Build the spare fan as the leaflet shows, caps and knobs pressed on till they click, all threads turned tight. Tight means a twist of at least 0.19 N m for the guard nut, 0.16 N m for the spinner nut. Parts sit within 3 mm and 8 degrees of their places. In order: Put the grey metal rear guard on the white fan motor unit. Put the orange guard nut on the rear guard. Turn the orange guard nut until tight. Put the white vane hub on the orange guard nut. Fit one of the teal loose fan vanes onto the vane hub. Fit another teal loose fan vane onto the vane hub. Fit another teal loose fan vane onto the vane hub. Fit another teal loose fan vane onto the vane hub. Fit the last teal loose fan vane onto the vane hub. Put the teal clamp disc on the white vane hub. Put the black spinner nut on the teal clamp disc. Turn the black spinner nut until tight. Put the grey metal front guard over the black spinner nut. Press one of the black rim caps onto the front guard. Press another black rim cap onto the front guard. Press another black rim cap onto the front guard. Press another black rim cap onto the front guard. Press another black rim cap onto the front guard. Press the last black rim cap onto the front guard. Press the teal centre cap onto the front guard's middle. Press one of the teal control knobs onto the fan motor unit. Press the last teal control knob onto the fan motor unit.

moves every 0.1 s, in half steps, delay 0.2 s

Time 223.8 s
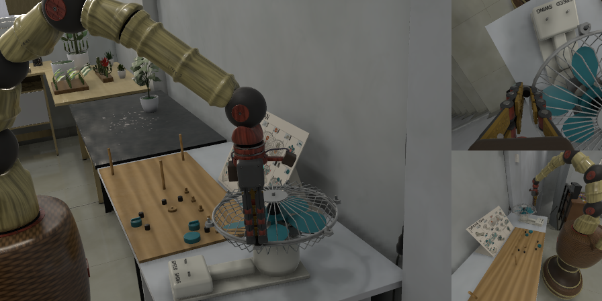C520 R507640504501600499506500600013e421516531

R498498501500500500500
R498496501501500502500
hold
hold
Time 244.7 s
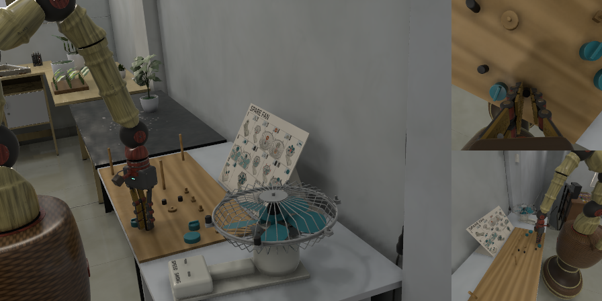C520 R428679606500600500580500440013e395513582

R501448498500502500500
R502450493
R511448493500502500500
R518444489500502500500
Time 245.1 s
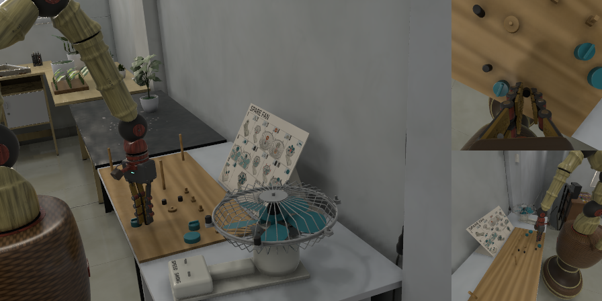C520 R428672606500600500579500439013e390508578

R532428481500504500500
R548412471498506501500
R568402461498506501500
R583406453498508501500
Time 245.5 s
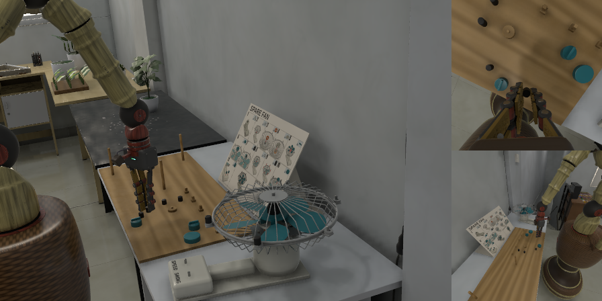C520 R433660604500600501578500437013e384501571

R596416448500508500500
R601426444500508500500
R606434441498506499500
R608442438498506499500
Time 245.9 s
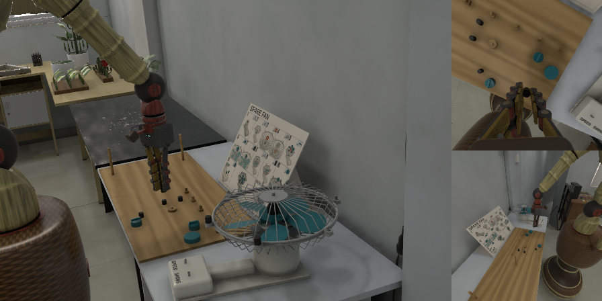C520 R448644596499600501575501434013e383498565

R612452437498506499500
R614462437499508498500
R608478440499508498500
R596492448499506498500
